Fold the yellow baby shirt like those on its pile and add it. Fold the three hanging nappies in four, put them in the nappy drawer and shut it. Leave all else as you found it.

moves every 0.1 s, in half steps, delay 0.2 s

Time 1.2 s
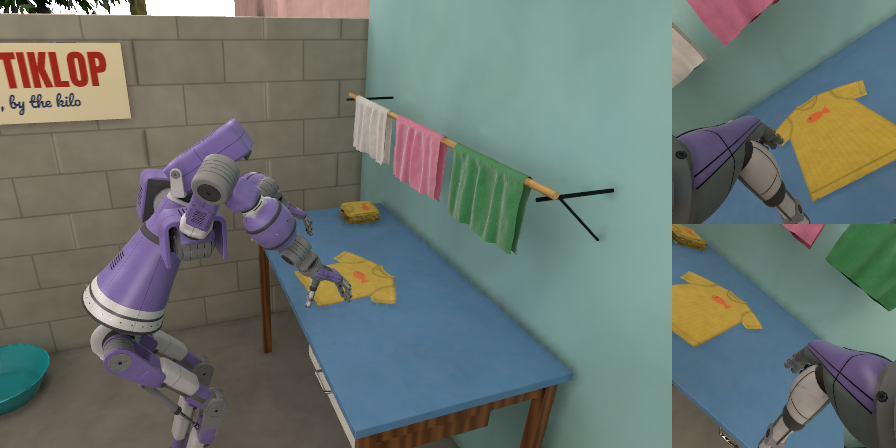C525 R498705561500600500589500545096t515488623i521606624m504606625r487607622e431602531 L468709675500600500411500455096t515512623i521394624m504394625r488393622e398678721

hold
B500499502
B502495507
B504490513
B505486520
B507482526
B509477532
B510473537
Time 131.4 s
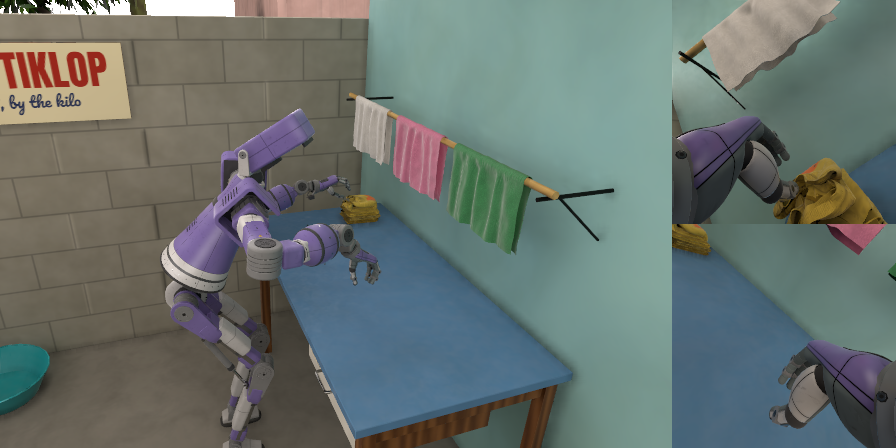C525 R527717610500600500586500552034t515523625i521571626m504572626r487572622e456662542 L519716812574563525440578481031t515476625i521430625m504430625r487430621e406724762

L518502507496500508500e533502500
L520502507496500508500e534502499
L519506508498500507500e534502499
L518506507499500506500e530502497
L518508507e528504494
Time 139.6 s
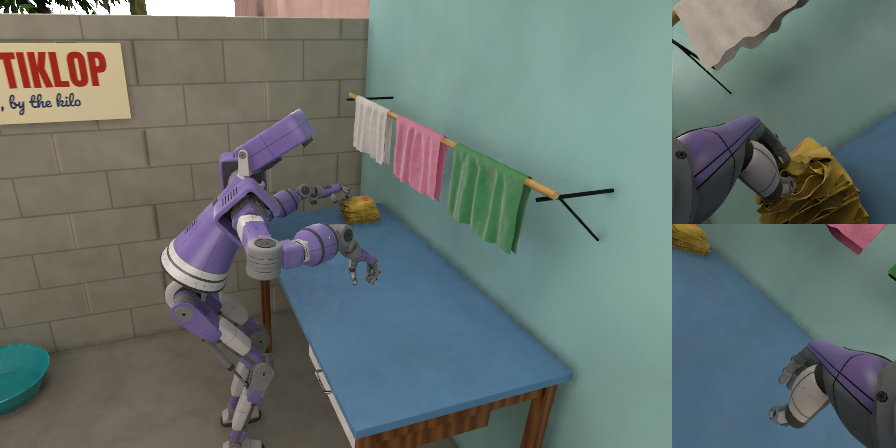C525 R527717610500600500585500552034t515523625i521571626m504572626r487572622e456662542 L520728812567571522433571478022t515472624i521435626m504435625r488436621e413729756

L501498502
Lt500499500
L503498500
L503498500
L503498500
L501498502
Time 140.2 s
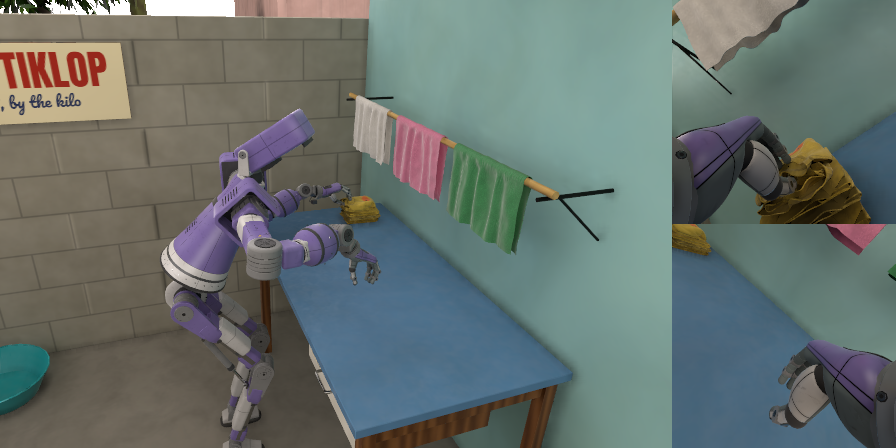C525 R527717610500600500585500552034t515523625i521571626m504572626r487572622e456662542 L521727812567570522433571478020t515471624i521435626m504435625r488435622e414729756

L501496502
L500496500
L495496496
L485496494t500501500i500499500r500499500
L478496492
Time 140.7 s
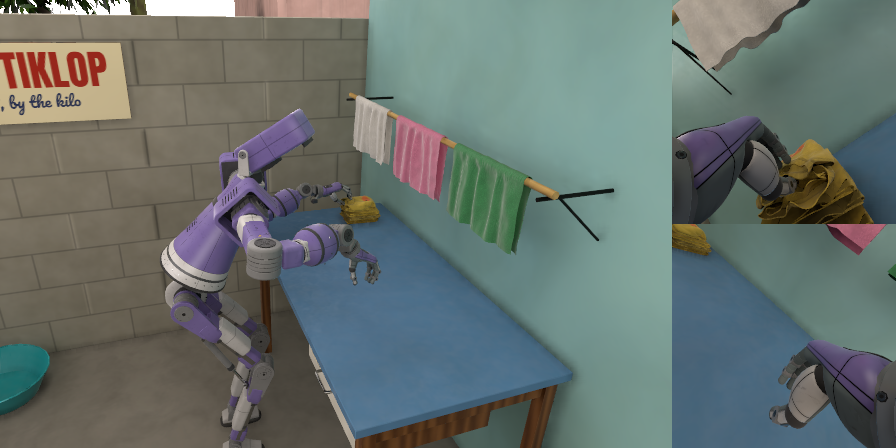C525 R527717610500600500585500552034t515523625i521571626m504572626r487572622e456662542 L521726812567570522433571478020t515471624i521435626m504435625r488435622e414729756

L473494491m500499500
L469494489
L469492489
L473492491
L476488496498502501500t500503500i500497500m500498500r500497500
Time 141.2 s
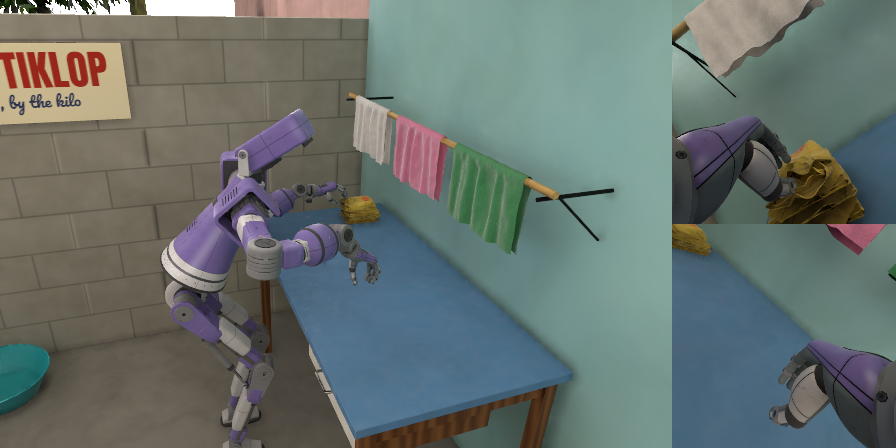C525 R527717610500600500585500552034t515523625i521571626m504572626r487572622e456662542 L513725809567570522433571478022t515472624i521435626m504434625r488434622e408731753

L480484500498502504500
L482480503499504508500t500504500i500496500m500496500r500496500
L483474508497506512500t500503500e487474535
L486468511494508515500t500503500i500497500m500496500r500497500e489464544
L485466514493508518500t500503500i500497500m500497500r500497500
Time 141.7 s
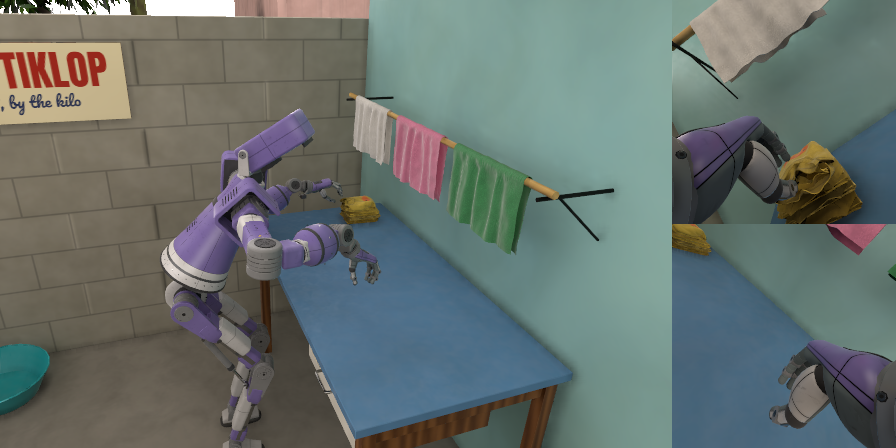C525 R527717610500600500585500552034t515523625i521571626m504572626r487572622e456662542 L508721809565574520430568479029t515475624i521431626m504431625r488430622e404729755

L487466513495508519500t500504500i500497500m500497500r500497500
L490468513496510518500t500504500i500496500m500497500r500496500
L494472515495510516500t500503500m500497500
L501478517495508514500t500502500
L505480519497506515500t500502500i500499500m500498500r500499500
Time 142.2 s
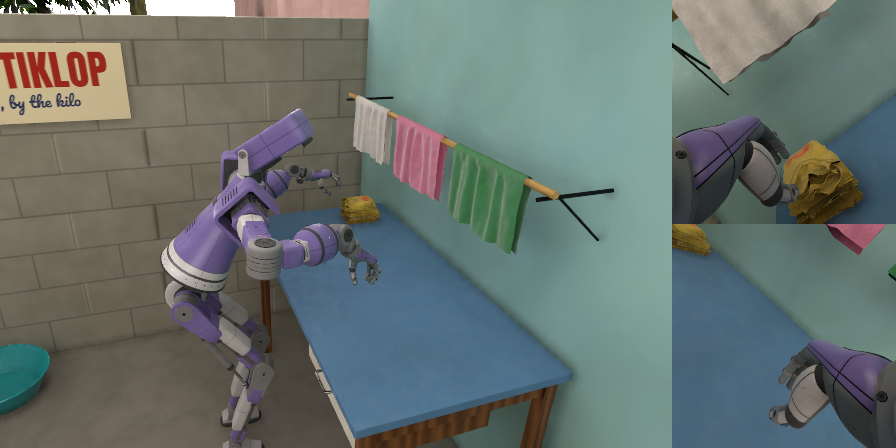C525 R527717610500600500585500552034t515523625i521571626m504572626r487572622e456661542 L504713812553584512418554482040t515481624i521426626m504426625r488425622e403719767

L512480521497506515500r500499500
L516480523498508514500t500502500i500498500r500498500
L516482523500508513500m500499500r500499500
L514484522499506511500m500499500r500499500
L512490516498504507500m500499500
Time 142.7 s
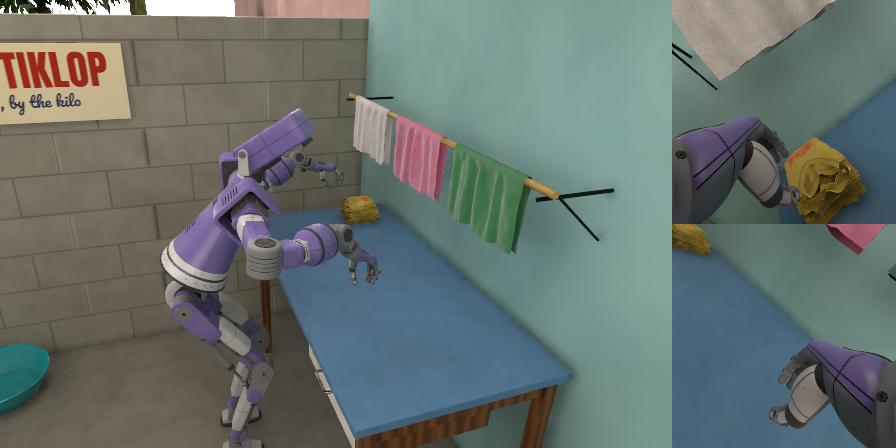C525 R527717610500600500586500552034t515523625i521571626m504572626r487572622e456662542 L507707818540591505410541488045t515483624i521423626m504423625r487423622e409704779

L507492509498502504500
hold
L501500502
hold
hold
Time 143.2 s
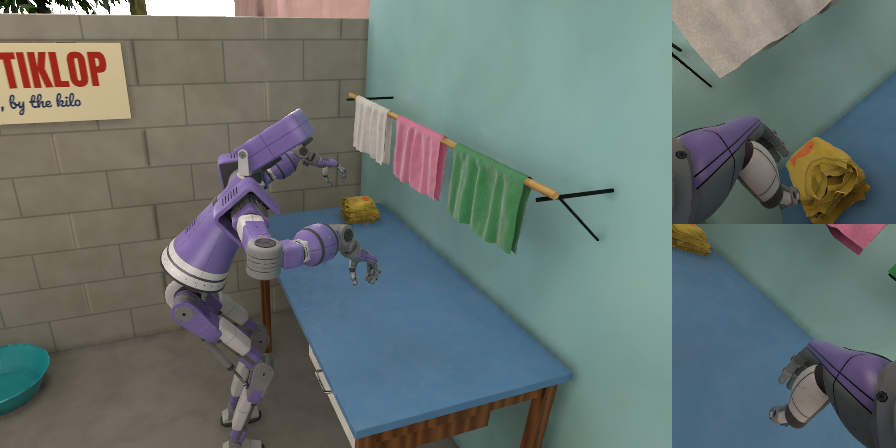C525 R527717610500600500585500552034t515523625i521571626m504572626r487572622e456662542 L508705821537593503408537489046t515484624i521423626m504422625r487422622e412699782

Lt502500500i500497500
Lt524488500i501486499m500491502r500497500
Lt547466489i502462492m500472502r499483501
Lt549445472i504451482m500449494r497461496
Lt525435458i504454475m501441478r496447483
Lt494445461m501457476r497458480
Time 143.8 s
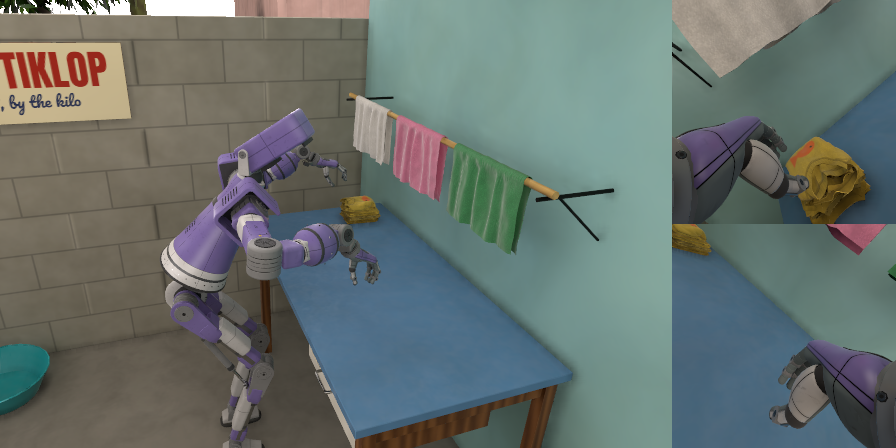C525 R527717610500600500585500552034t515523625i521571626m504572626r487572622e456662542 L508706821537593504408537489049t553462620i523394622m504401628r487410623e412699782

Lt484469478i501489490r498478485
Lt486487492i501497496m500493493r499492492
Lt493496498r499495494
L502500499t497498499i500498498
L503504498502498499500
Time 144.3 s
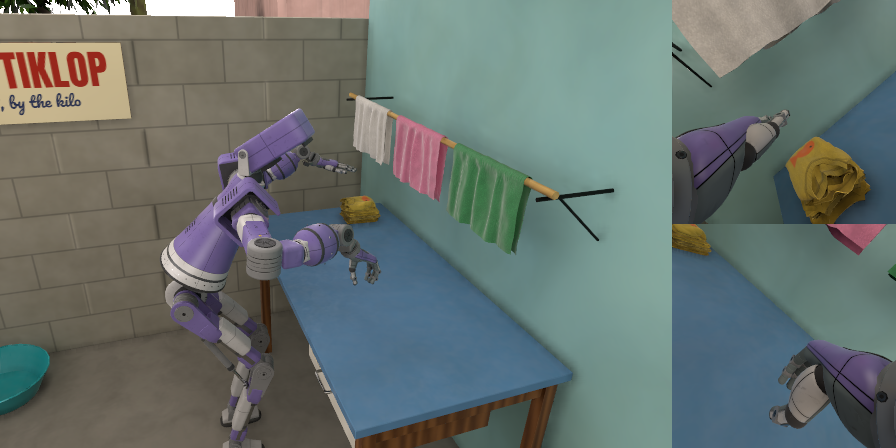C525 R527717610500600500585500552034t515523625i521571626m504572626r487572622e456662542 L508706821537593504408537489030t558398575i527358599m504347603r483359601e412699782

L510512497502494499500r500499499
L516522495502492496500
L521528494501492494500
L525534493502490493500
L529538492502488493500
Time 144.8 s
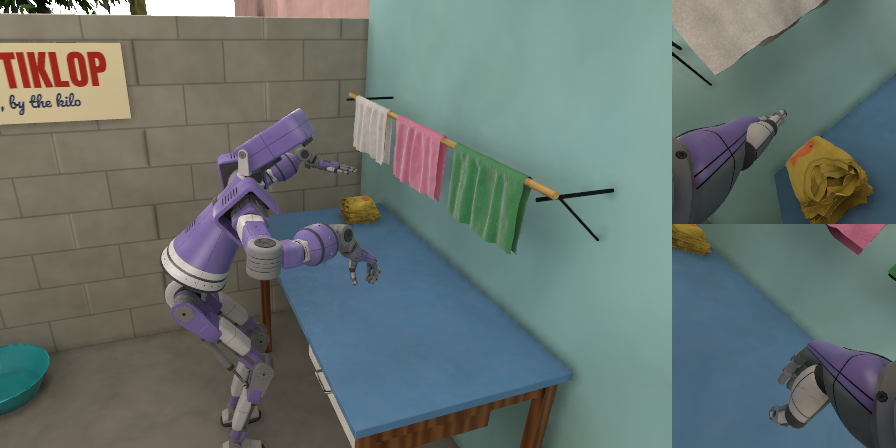C525 R527717610500600500586500552034t515523625i521571626m504572626r487572622e456662542 L511708820538592506409539486030t556396575i526356597m504347602r482355597e412701781

L531542491502486493500
L532542493502486493500e525544470
L529542492502490493500e535552463
L529542492502492496500e539550459
L525538496503492498500e538540461
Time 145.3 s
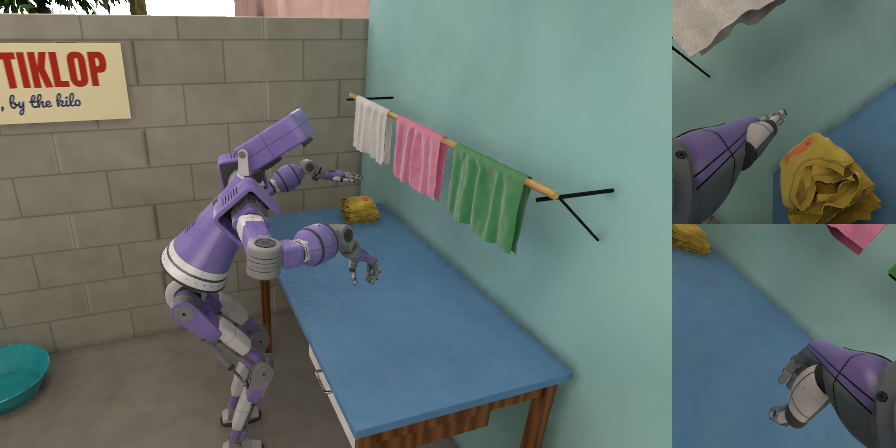C525 R527717610500600500585500552034t515523625i521571626m504572626r487572622e456662542 L519719818543589512414545476029t556396575i526356597m504347602r482355597e417713773

L522534498e536532465
L517532499e531524471
L516532498
L516530501
L516530501
